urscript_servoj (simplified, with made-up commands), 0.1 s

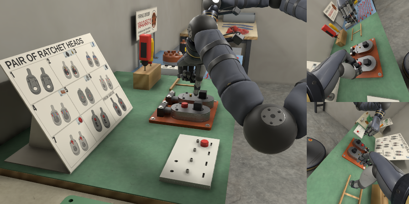R joints 113 58 -113 98 133 -64 -60, 498 -221 154, 0 0 -100, 4 100 0, 68, tips 15 5 124, 21 88 126, 4 88 125, -12 88 122, -27 91 109. L joints 57 38 -44 110 79 -84 -10, 493 98 120, -1 1 -100, -37 93 1, 0, tips 14 -39 125, 18 -50 125, 6 -44 73, -10 -40 65, -21 -39 59. Torso joints 681. Base. Camera 366 967 422, 27 -89 -37, -96 -29 0
right: servoj([1.9750, 1.0099, -1.9708, 1.7027, 2.3177, -1.1147, -1.0392])
right: rq_move(75)
right: set_thumb([0.015, 0.005, 0.124])
right: set_index([0.021, 0.088, 0.126])
right: set_middle([0.004, 0.088, 0.125])
right: set_ring([-0.012, 0.088, 0.122])
right: set_little([-0.027, 0.091, 0.109])
left: servoj([1.0005, 0.6637, -0.7732, 1.9206, 1.3728, -1.4621, -0.1724])
left: rq_move(255)
left: set_thumb([0.014, -0.039, 0.125])
left: set_index([0.018, -0.050, 0.125])
left: set_middle([0.006, -0.044, 0.073])
left: set_ring([-0.010, -0.040, 0.065])
left: set_little([-0.021, -0.039, 0.059])
set_torso([0.681])
set_base([0.000, 0.000, 0.0000])

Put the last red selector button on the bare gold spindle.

right: servoj([1.9755, 1.0096, -1.9708, 1.7035, 2.3173, -1.1143, -1.0382])
right: set_index([0.021, 0.089, 0.125])
right: set_little([-0.028, 0.091, 0.109])
left: servoj([0.9895, 0.6791, -0.7660, 1.9267, 1.3866, -1.4599, -0.1942])
left: set_thumb([0.014, -0.034, 0.124])
left: set_index([0.017, -0.059, 0.127])
left: set_little([-0.021, -0.039, 0.058])
set_base([0.000, 0.000, -0.0001])
